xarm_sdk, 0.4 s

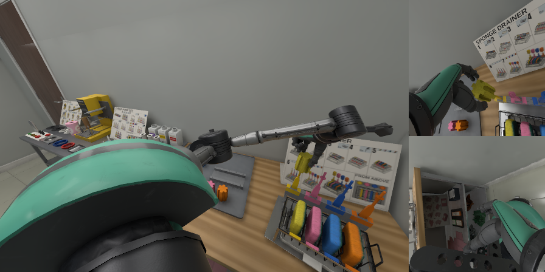R 74 -222 701, 55 83 -9, 57 -45 -69, 96, tips 15 -12 123, 21 106 124, 4 106 125, -13 107 122, -28 104 102. L 580 279 1088, 4 4 -100, -61 -79 -6, 65, tips 15 -7 124, 24 -87 125, 6 -86 125, -10 -40 65, -21 -39 59. Base. Head 63 28. Camera 61 81 1419, 38 79 -49, 89 -45 -4
right.set_servo_cartesian([73.5, -222.0, 701.0, -97.2, -45.9, -28.3])
right.set_gripper_position(850)
right.move_thumb(15.0, -12.1, 123.0)
right.move_index(21.1, 105.7, 124.2)
right.move_middle(4.0, 106.4, 125.3)
right.move_ring(-12.5, 106.7, 121.6)
right.move_little(-28.2, 104.4, 102.2)
left.set_servo_cartesian([579.9, 279.5, 1087.8, -176.7, -0.3, -37.4])
left.set_gripper_position(574)
left.move_thumb(15.4, -6.7, 124.4)
left.move_index(23.7, -86.6, 125.1)
left.move_middle(6.4, -86.4, 125.1)
left.move_ring(-9.8, -40.1, 64.7)
left.move_little(-21.4, -39.0, 59.5)
base.move(0.0, 0.0, 0.0)
head.move(62.9, 28.0)

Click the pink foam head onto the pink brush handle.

right.set_servo_cartesian([73.3, -221.9, 701.0, -97.2, -45.9, -28.3])
right.move_thumb(14.9, -12.0, 123.1)
right.move_index(21.1, 105.6, 124.3)
right.move_middle(3.9, 106.3, 125.3)
right.move_ring(-12.6, 106.7, 121.6)
right.move_little(-28.2, 104.3, 102.2)
left.set_servo_cartesian([528.2, 317.9, 1088.5, -176.6, -0.3, -34.4])
left.set_gripper_position(578)
left.move_thumb(15.5, -6.8, 124.4)
left.move_index(23.7, -86.8, 125.1)
left.move_middle(6.5, -86.5, 125.1)
left.move_ring(-9.8, -40.1, 65.3)
left.move_little(-21.2, -39.1, 59.9)
base.move(0.0, -0.1, 0.0)
head.move(62.8, 28.0)
